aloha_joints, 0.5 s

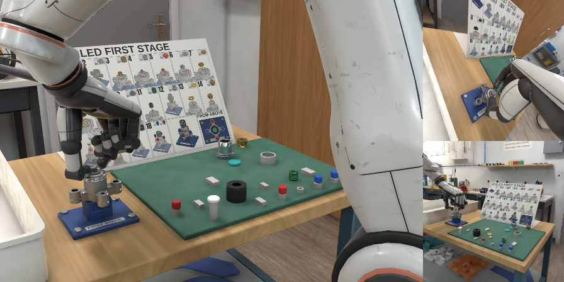R joints -18 13 106 -62 70 80, 621 48 91, 1 1 -100, 50 -87 0, 14, tips 24 41 155, 25 91 157, 9 62 105, -14 57 93, -31 57 82. Torso joints 448. Base. Camera -97 340 406, 75 -57 -32, -61 -79 0
[-0.309, 0.223, 1.846, -1.084, 1.230, 1.403, 0.10, 0.024, 0.041, 0.155, 0.025, 0.091, 0.157, 0.009, 0.062, 0.105, -0.014, 0.057, 0.093, -0.031, 0.057, 0.082, 0.448, 0.000, 0.000, 0.000]

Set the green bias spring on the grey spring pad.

[-0.307, 0.173, 1.830, -1.080, 1.288, 1.332, 0.10, 0.025, 0.041, 0.154, 0.025, 0.091, 0.157, 0.009, 0.062, 0.105, -0.014, 0.057, 0.093, -0.030, 0.056, 0.084, 0.448, 0.000, 0.000, 0.000]
